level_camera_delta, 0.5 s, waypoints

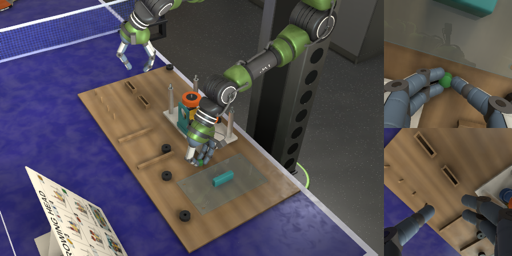R -159 721 1116, 0 100 0, 100 0 -2, 37, tips 0 -27 145, 12 27 146, -12 27 146. L 41 874 845, 0 100 0, -71 0 -70, 8, tips 0 12 144, 12 -13 146, -12 -13 146. Base. Camera 901, 1 66 75, 100 -2 0

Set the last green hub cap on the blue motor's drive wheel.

R500500500500500500501t500500500i500501500m500501500 L499376513500500500492t500487494i500512495m500512495
